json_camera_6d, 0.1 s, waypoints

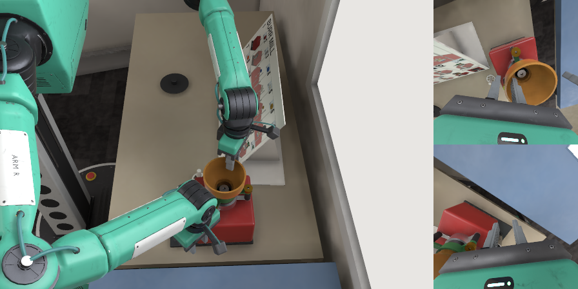R -47 246 1025, -1 61 79, -70 56 -44, 30. L 42 45 1101, -4 66 75, -43 66 -61, 24. Base. Camera 1887, 0 -61 -79
{"right": {"position": [-0.047, 0.246, 1.025], "rotation": [0.715, 0.558, -0.422, -0.699, 0.564, -0.440], "gripper": 0.030}, "left": {"position": [0.042, 0.045, 1.101], "rotation": [0.899, 0.352, -0.259, -0.435, 0.661, -0.611], "gripper": 0.024}, "base": [0.000, 0.000, 0.000]}

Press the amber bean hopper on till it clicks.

{"right": {"position": [-0.047, 0.245, 1.026], "rotation": [0.715, 0.558, -0.422, -0.699, 0.564, -0.440], "gripper": 0.030}, "left": {"position": [0.042, 0.045, 1.102], "rotation": [0.904, 0.346, -0.251, -0.425, 0.660, -0.620], "gripper": 0.028}, "base": [0.000, -0.001, -0.001]}
